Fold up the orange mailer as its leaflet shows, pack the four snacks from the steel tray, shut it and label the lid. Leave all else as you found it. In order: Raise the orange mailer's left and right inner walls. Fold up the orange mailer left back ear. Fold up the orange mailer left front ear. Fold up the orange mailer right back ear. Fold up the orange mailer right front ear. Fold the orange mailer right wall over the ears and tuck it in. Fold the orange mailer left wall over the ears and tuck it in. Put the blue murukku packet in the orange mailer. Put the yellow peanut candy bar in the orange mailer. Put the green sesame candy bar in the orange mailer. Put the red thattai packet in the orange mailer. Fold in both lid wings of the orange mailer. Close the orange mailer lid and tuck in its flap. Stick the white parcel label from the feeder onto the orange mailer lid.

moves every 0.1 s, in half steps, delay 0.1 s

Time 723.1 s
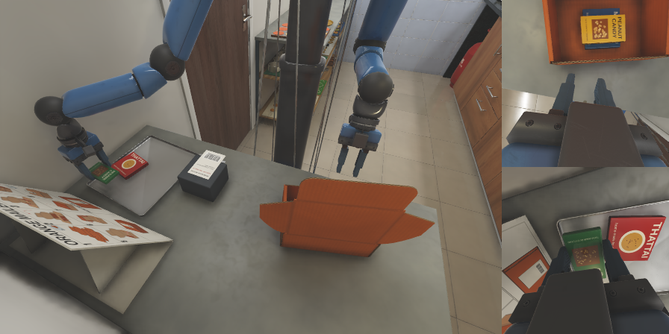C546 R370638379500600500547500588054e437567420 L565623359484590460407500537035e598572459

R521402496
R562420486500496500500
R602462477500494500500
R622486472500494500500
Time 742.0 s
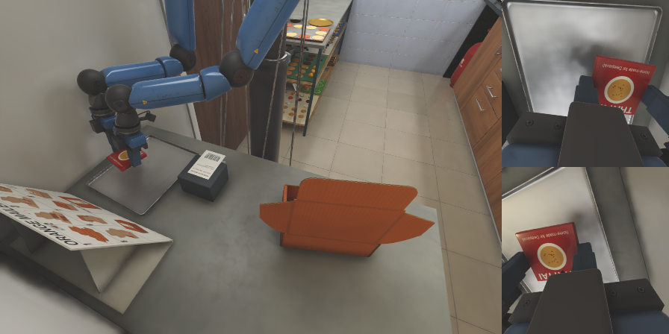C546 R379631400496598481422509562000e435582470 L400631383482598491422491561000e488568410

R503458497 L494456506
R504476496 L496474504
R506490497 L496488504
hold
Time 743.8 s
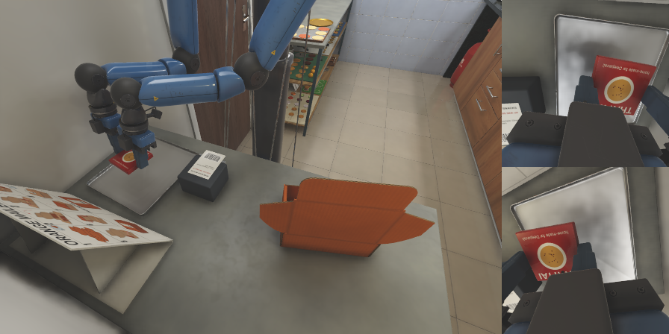C546 R392625386498598480416509554000e441582460 L415625371483598490416491554000e500568406

B500507514
B500506513
B500505511
B500504508
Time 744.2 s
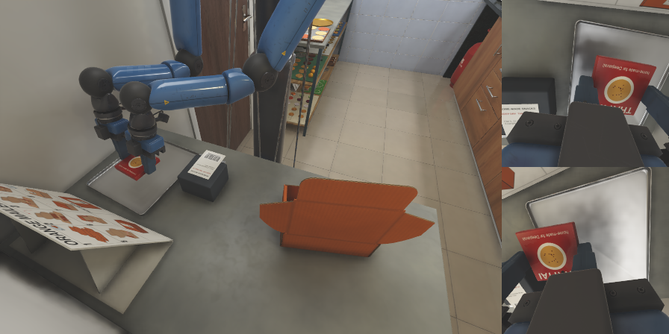C546 R398625380499598480414509550000e443582456 L422625366483598489414491550000e505568405

B500503506
B500502504
hold
B500502503
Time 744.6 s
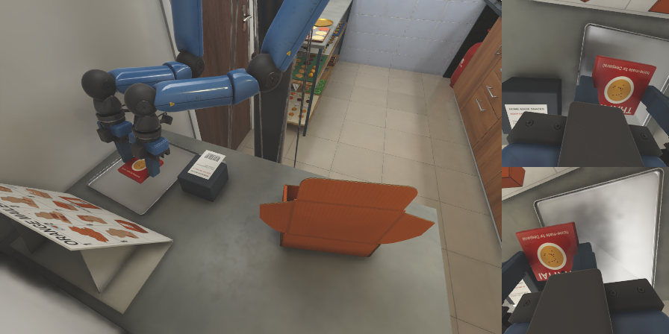C546 R400625378499598480413509549000e444582455 L424625364483598489413491549000e507568404

B500504507
B500506511
R507498496 B500507513
B500507514
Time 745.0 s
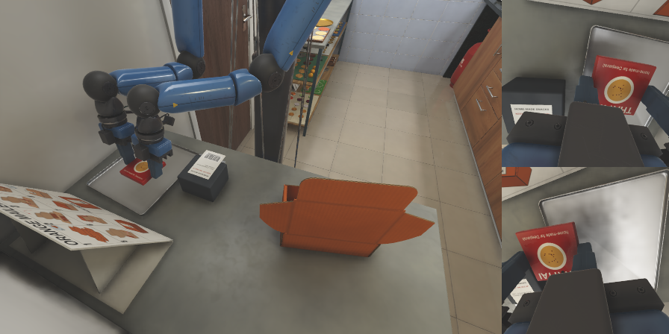C546 R404625374500598480412510547000e447582452 L428625361484598488412491547000e511568403

B500507514
B500507513
B500506511
B500503508
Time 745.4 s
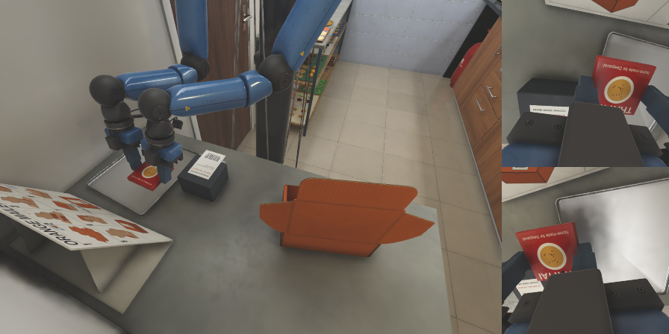C546 R411625369501598480410509543000e450582448 L436625357484598488410491543000e516568402

hold
hold
hold
hold
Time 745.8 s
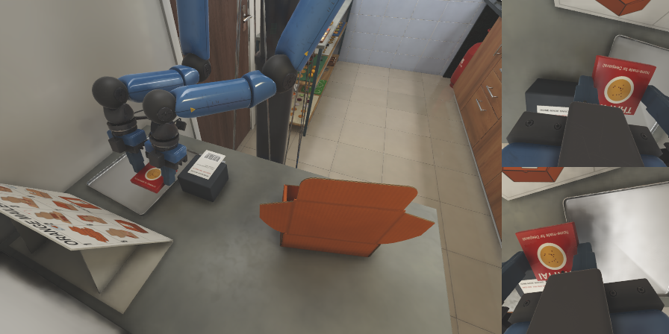C546 R412625368501598480410509542000e450582448 L437625356484598488410491542000e516568402

hold
hold
R541498487499496499500 L533496496503498503500
R576498477499494499500 L568496489503496503500
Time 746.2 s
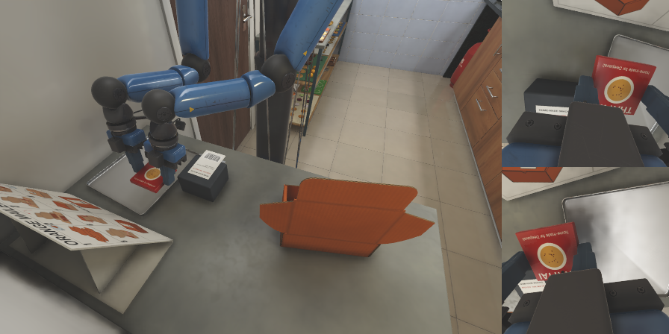C546 R413625367501598480410509542000e451582448 L438625356484598488410491542000e519570403

R592498476499494499500 L582498486500496503500
R593498474499494499500 L583498484500496503500
R593498474500494497500 L583498484501494501500
R590498474499492496500 L583498484501494501500
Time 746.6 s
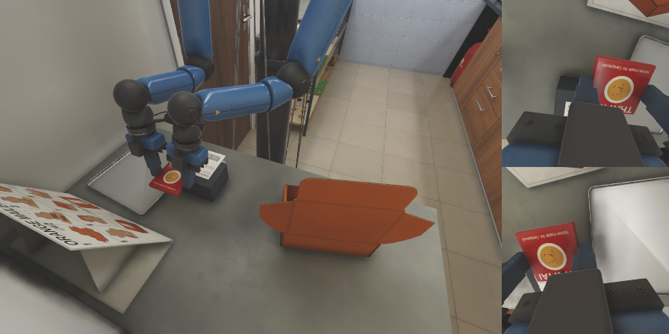C546 R431625362501598481408508538000e454582449 L457625352484598487408490538000e532577406

R590500474499492496500 L581498484500494503500
R590498474497494497500 L581498484500494503500
R590498474497494497500 L581498484501496501500
R592498476500492497500 L583498484501496501500
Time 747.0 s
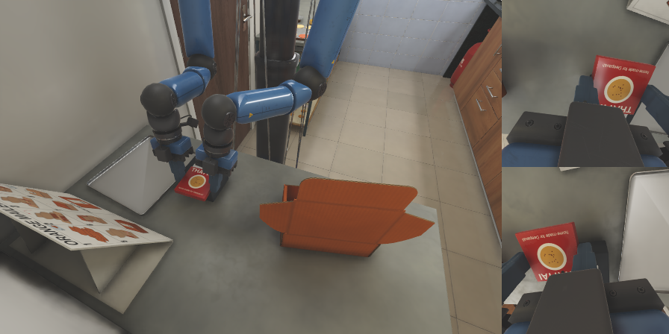C546 R450625357502598480406509534000e456582447 L476625348485598487406490534000e543580411

R593498474500492497500 L583498484500494500500
R592498473499494496500 L583498484500494500500
R590498474499494496500 L582498483500494503500
R590498474497492497500 L581498484500494503500
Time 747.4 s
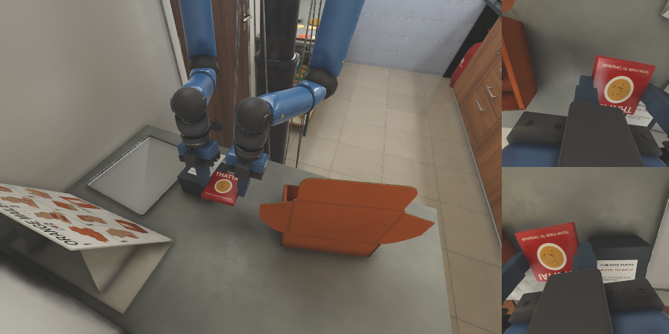C546 R469625352503598481405509530000e459581441 L495625344486598486405490530000e552582416

R592498476497492497500 L583498484
R593496474499494496500 L583498484501496501500
R592496473500494497500 L582498483501494501500
R592498473500492497500 L581498484500494500500
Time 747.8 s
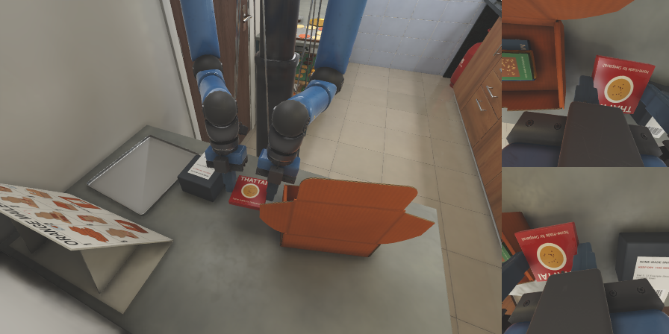C546 R487625347504598481404509525000e465579433 L514625340486598486404490525000e557583420

R593498474499492496500 L582498483499494501500
R593496474499494496500 L583498484500494503500
R592496476499494496500 L582498486500494503500
R592496476499492496500 L581498484500494500500
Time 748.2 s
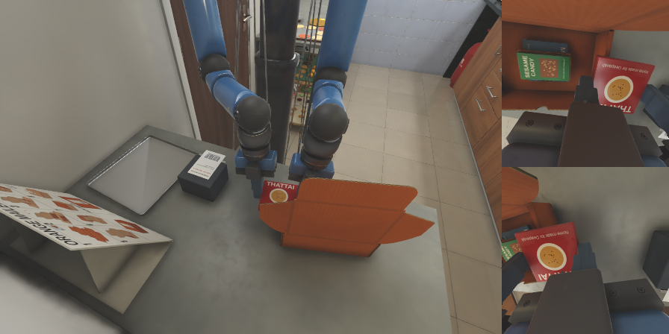C546 R506625342505598481403509521000e472575425 L533625336486598485403490521000e559583422

R593496474500492497500 L582498483500494500500
R593496474500494497500 L582498483
R593496474499494496500 L582500483500496503500
R588496477499494496500 L575500484500494503500
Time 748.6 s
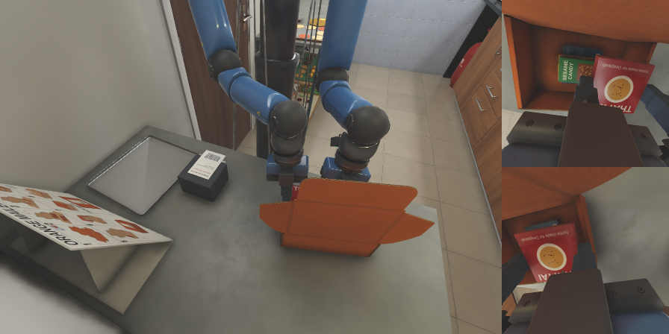C546 R524625337506598482402509517000e483568416 L552625332487598484402490517000e560583420

R557496486 L545498491500496500500
R525494494497498497500 L513498499
hold
hold
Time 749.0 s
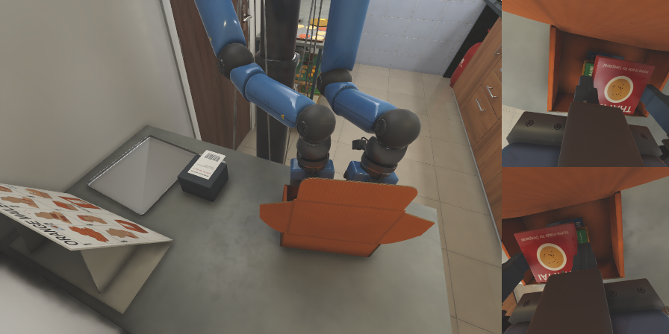C546 R534625335506598482401509514000e487565413 L561625330488598484401490514000e560583418

hold
R507498499
hold
R507512499 L496514501
